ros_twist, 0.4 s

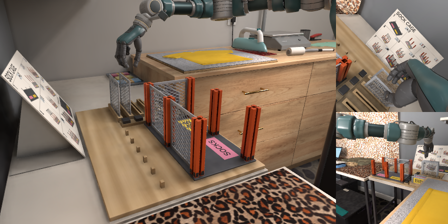R 651 -472 213, 3 1 -100, 99 11 4, 24, tips 15 27 124, 24 66 125, 6 66 125, -10 40 66, -22 39 60. Base. Camera 1011 380 401, -48 -79 -39, -85 52 -1

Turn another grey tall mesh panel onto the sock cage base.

twist: {linear: {x: 0.020, y: -0.035, z: -0.009}, angular: {x: 0.00, y: 0.01, z: -0.59}}
gripper: {position: 0.024}
thumb: {thumb_x: 0.000, thumb_y: 0.000, thumb_z: 0.000}
index: {index_x: 0.000, index_y: 0.000, index_z: 0.000}
middle: {middle_x: 0.000, middle_y: 0.000, middle_z: 0.000}
ring: {ring_x: 0.000, ring_y: 0.000, ring_z: 0.000}
little: {little_x: 0.000, little_y: 0.000, little_z: 0.000}
cmd_vel: {linear: {x: 0.000, y: 0.000}, angular: {z: 0.000}}
